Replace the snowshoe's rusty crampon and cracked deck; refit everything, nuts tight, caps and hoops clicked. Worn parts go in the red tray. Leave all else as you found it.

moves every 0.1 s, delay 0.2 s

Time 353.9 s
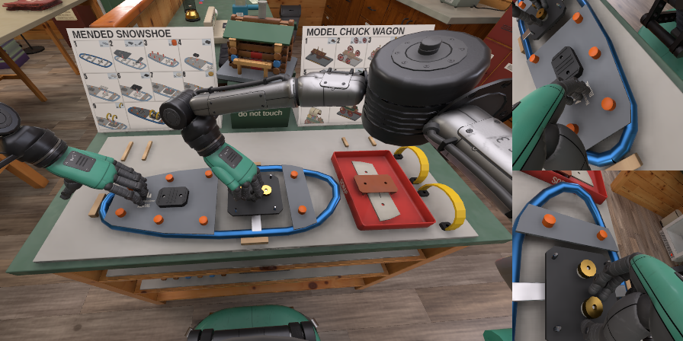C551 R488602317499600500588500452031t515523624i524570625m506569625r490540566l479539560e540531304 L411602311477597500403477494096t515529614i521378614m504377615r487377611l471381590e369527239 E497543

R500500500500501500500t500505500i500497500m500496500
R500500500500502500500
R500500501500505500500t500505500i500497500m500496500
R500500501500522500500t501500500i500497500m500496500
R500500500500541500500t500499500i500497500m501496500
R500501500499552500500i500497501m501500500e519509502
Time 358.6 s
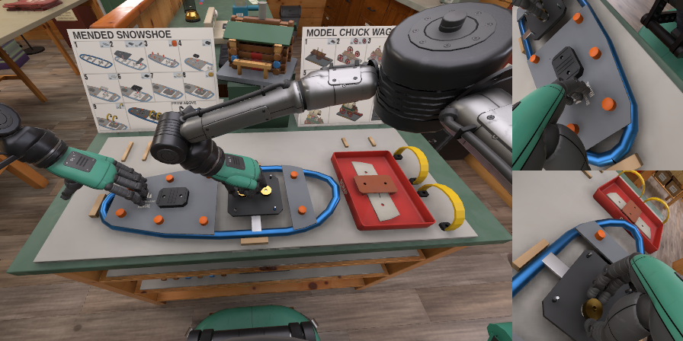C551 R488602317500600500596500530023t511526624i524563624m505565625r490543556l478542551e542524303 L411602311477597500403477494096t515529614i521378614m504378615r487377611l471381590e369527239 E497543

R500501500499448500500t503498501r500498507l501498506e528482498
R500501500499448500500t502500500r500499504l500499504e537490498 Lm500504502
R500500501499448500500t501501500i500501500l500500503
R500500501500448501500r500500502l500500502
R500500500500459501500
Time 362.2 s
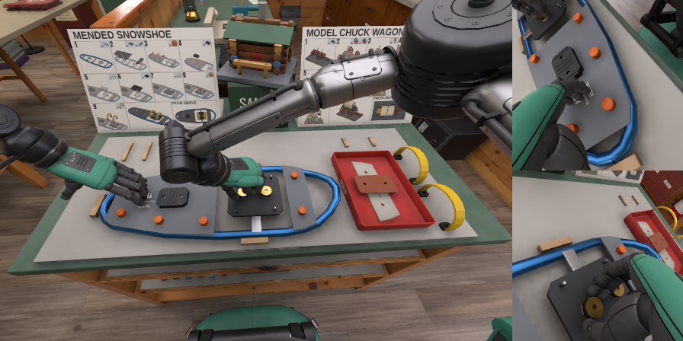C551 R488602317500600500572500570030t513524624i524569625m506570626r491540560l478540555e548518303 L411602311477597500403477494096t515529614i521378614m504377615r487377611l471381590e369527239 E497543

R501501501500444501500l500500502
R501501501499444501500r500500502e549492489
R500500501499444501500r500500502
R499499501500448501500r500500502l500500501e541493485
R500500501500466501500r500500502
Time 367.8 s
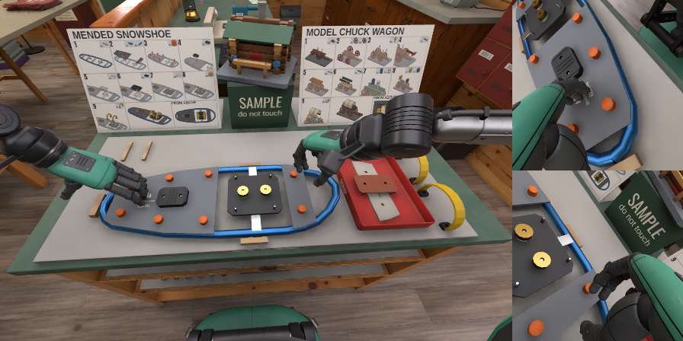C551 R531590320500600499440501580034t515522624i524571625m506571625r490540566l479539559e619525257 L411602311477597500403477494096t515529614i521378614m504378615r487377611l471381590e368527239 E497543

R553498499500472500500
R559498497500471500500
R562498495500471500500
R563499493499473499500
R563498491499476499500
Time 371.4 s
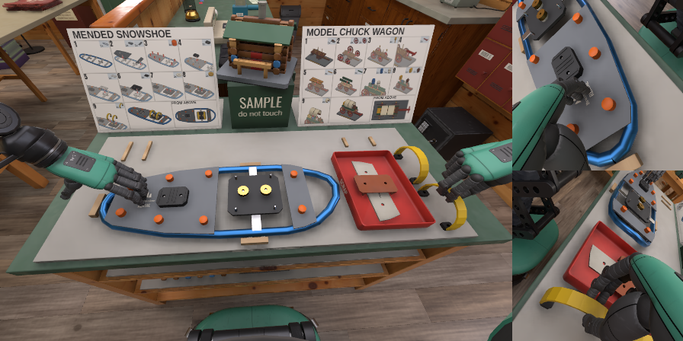C551 R608595310501600500400501494016t515532624i524563625m506563625r490540565l479539558e624538235 L411602311477597500403477494096t515529614i521378614m504378615r487377611l471381590e369527239 E497543

R487475501r500500497
R470473502r500500497l500500498
R456478503i499493498r500500497l500500498
R448484504
R445489504r500501497l500501498
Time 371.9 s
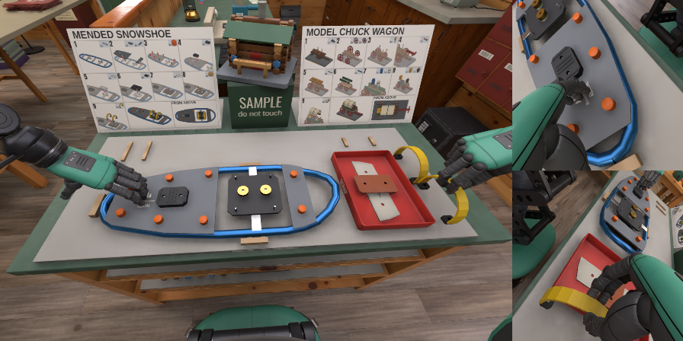C551 R597585311501600500400501494016t515532624i524563625m506563625r490540560l479540555e624538234 L411602311476597500403476494096t515529614i521378614m504378615r487377611l471381590e369527239 E497543

R444492503
R444494503500500501500 Lm500503503
R443496503m500494497r500501498l500501498
R443497504
R443497504
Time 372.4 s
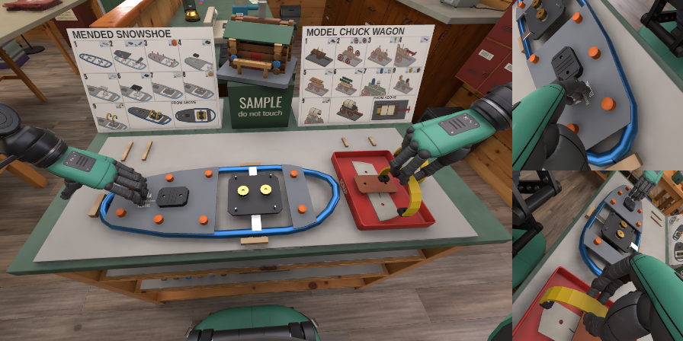C551 R569581312502600500400501493016t515532624i524563625m506563625r490541557l478541552e623534242 L411602311476597500403476494096t515529614i521378614m504377615r487377611l471381590e369527239 E497543

R444498504r499502499
R444499504
R444499504
R443500504
R443500504 Lm501503503
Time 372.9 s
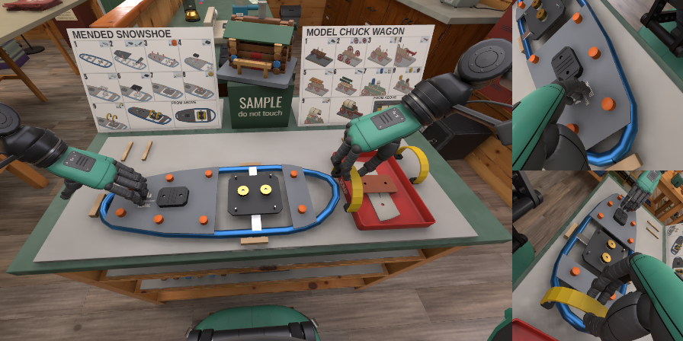C551 R540580314501600499400501493015t515532624i524562625m506562624r490543556l478542551e619528258 L411602311476597500403476494096t515529614i521378614m504377615r487377611l471381590e369527239 E497543

R443501504e473468538 Le502497504
R444501504e468466538
R444500505e466474536
R443502504e463486536
R444502505e459487534
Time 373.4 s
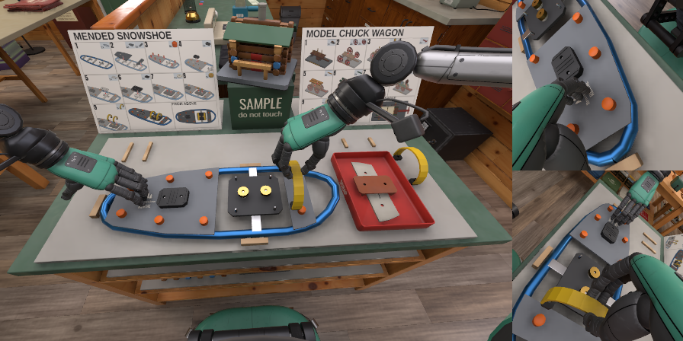C551 R511580315501600499400501493015t515532624i524562625m506562624r490543556l478541551e605517278 L411602311477597500403477494096t515529614i521378614m504377615r487377611l471381590e369527239 E497543

R446501506e457487530
R450501504
R460502503
R478501503
Lm500504503
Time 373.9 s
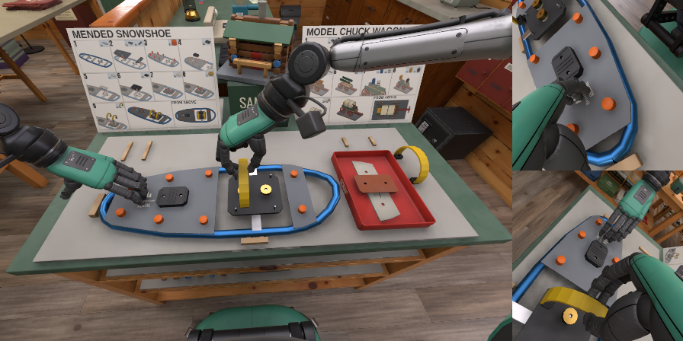C551 R486581316501600499400501493015t515532624i524562625m506562624r490543556l478541551e585511292 L411602311477597500403477494096t515529614i521378614m504377615r487377611l471381590e369527239 E497543

hold
R500500501501500501500
hold
hold
hold
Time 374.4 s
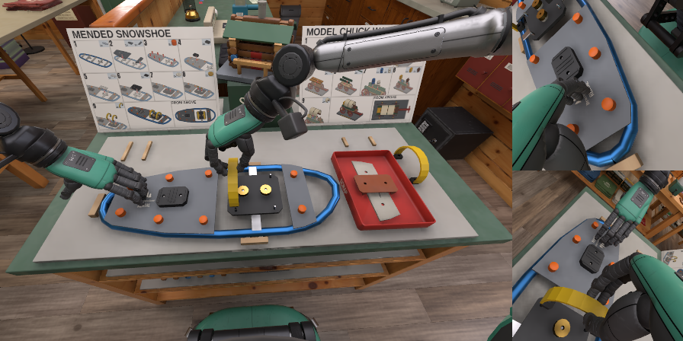C551 R484581317500600500400500493015t515532624i524562625m506562624r490543556l478541551e583511293 L411602311477597500403477494096t515529614i521378614m504378615r487377611l471381590e368527239 E497543

R500507501499500499500
R500512500498500498500
R500514500
R500512500
R500510501500500499500
R499509500e497498501
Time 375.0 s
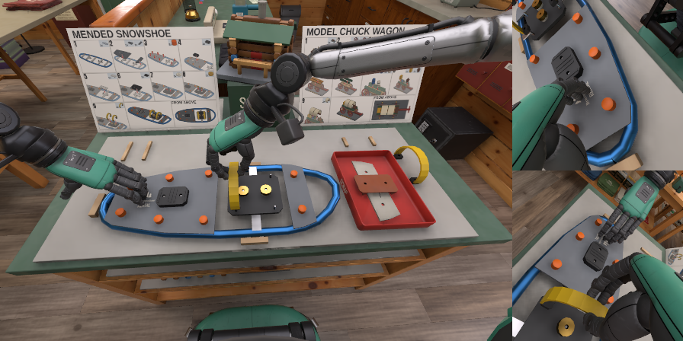C551 R484585316501600498400501493015t515532624i524562625m506562624r490543556l478541551e582513294 L411602311477597500403477494096t515529614i521378614m504378615r487377611l471381590e368527239 E497543

hold
hold
R500500501
hold
Rt500509498i499495499m500496499
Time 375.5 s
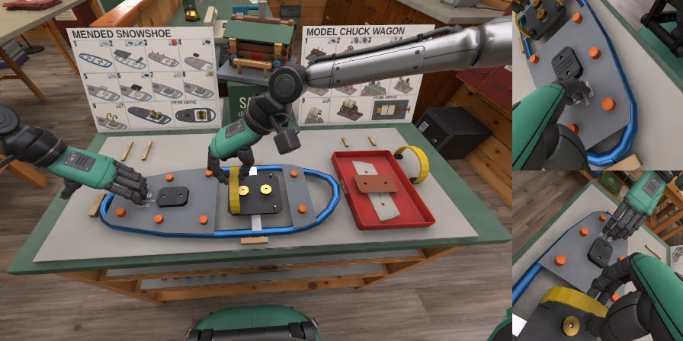C551 R484588316502600498400502493015t515532624i524562625m506562624r490543556l478541551e581513294 L411602311477597500403477494096t515529614i521378614m504378615r487377611l471381590e369527239 E497543

Rt500503500i500498500m500499500
R499500501500499500500t500499500i500501500m500501500
Ri500501500m500501500
R500501501500498500500t500499499i500502499m500502499 Lm501503503
Rt500498500i500503500m500502500
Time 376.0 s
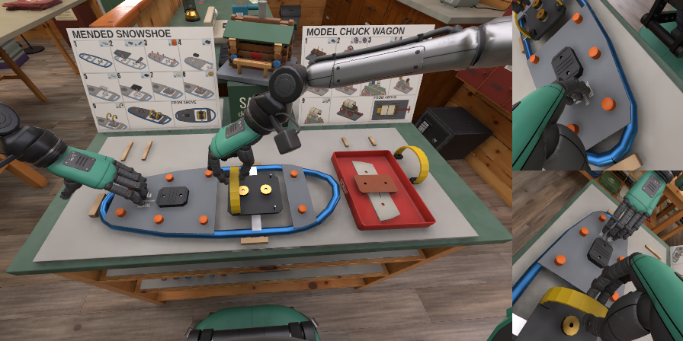C551 R484588316502600498400502492018t515530624i524563625m506564625r490543556l478541551e581513295 L411602311477597500403477494096t515529614i521378614m504378615r487377611l471381590e368527239 E497543

Rt500497500i500503500m500503500
R499498500500499500500t500497500m500502500r500499501l500499501
R499495500t500497500i500502500m500502500r500499502
R499489501501502501500r500498506l501498505
R500485501501504502500m500501501r500499504l501499504
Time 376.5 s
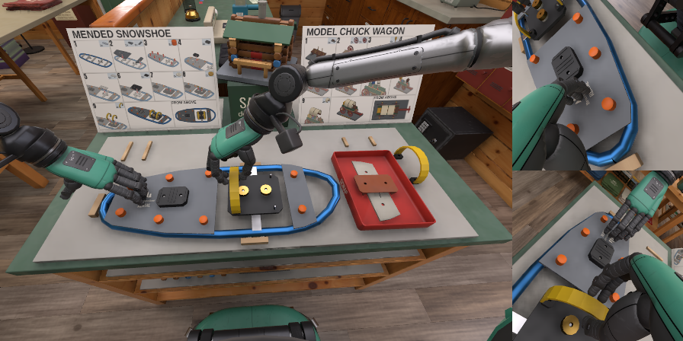C551 R484588316502600498401502490025t515527624i524567625m506567624r490542556l478541551e582514295 L411602311477597500403477494096t515529614i521378614m504377615r487377611l471381590e368527239 E497543

R500489500r500499506l501498504
Rr500499505l500500504
R499500501500500500500
Rl501500502
R500501501r500500501l501500501
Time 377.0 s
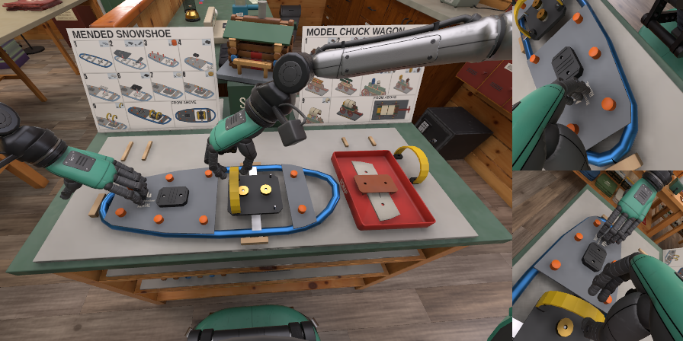C551 R484583316500600500400500494027t515526624i524568625m506568625r490540565l478539558e583512293 L411602311477597500403477494096t515529614i521378614m504377615r487377611l471381590e368527239 E497543

R505501501
R510501501501500500500 Lm500503502
R512501501
R511503501
R507505501
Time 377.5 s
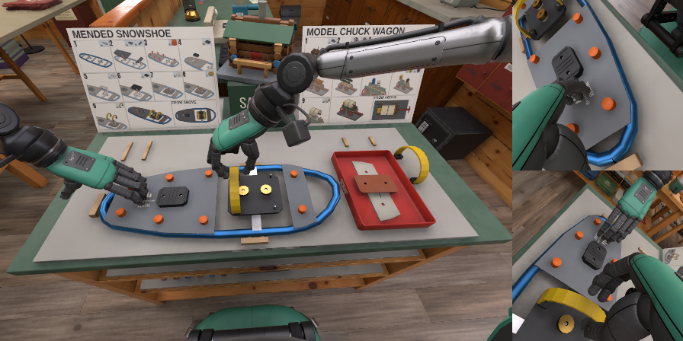C551 R487583317500600501400500494027t515526624i524568625m506568625r490540566l479539559e586512292 L411602311477597500403477494096t515529614i521378614m504377615r487377611l471381590e368527239 E497543

R503507501
R500507501e498500501 Lm500503503
R499508501e498499501
R500509500 Le502495505
R501511500m500502500
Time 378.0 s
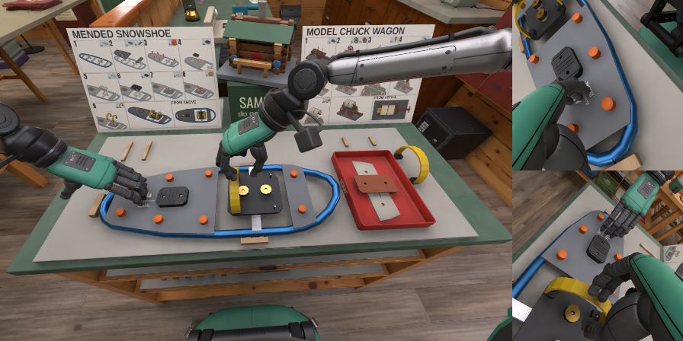C551 R489585317499600501400499494027t515526624i524567625m506567625r490540566l479539559e587513291 L411602311477597500403477494096t515529614i521378614m504377615r487377611l471381590e368527239 E497543

R501512501i500502501 Lm501504503
R501510501499500498500i500503501m501503501
R501504501i501503502m501503502
R501497501i501504502m501503502 Lm502504503
R501494501
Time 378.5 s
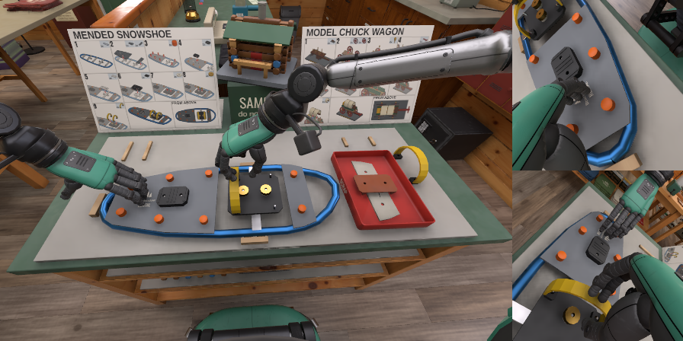C550 R489586317498600501400498494026t515526624i523567624m506567624r490540566l479539559e587514292 L411602311476597500403476494096t515529614i521378614m503377615r487377611l471381590e369527240 E497543

R499492501
R494494500i500499499m499499499
R489497500
R486500500
R487501500
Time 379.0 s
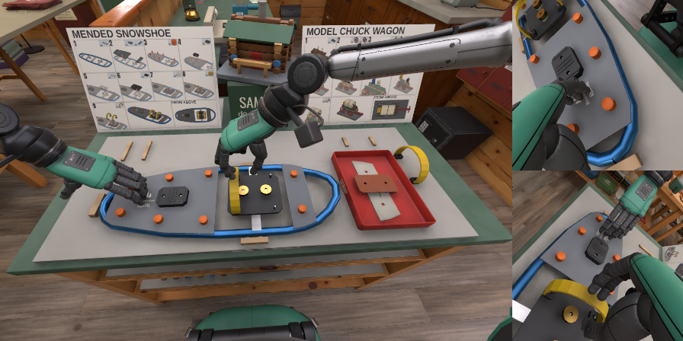C551 R488583317500600501400500494028t515526624i524569626m506569626r490540566l479539559e586512292 L411602311477597500403477494096t515529614i521378614m504378615r487377611l471381590e368527239 E497543

R492505500
R497508500
R500511500e497502502
R500511501e499501501
R499507501
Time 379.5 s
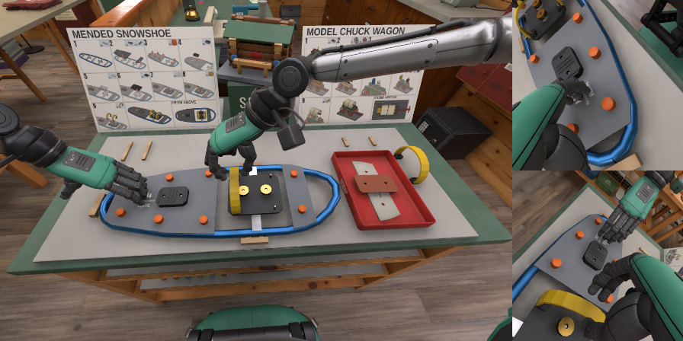C551 R484585316500600500400500494028t515526624i524569625m506569625r490540566l479539559e583513294 L411602311477597500403477494096t515529614i521378614m504377615r487377611l471381590e369527239 E497543

hold
hold
hold
Rt500502500i500498500m500498500
Rt500504500i500496500m500495500
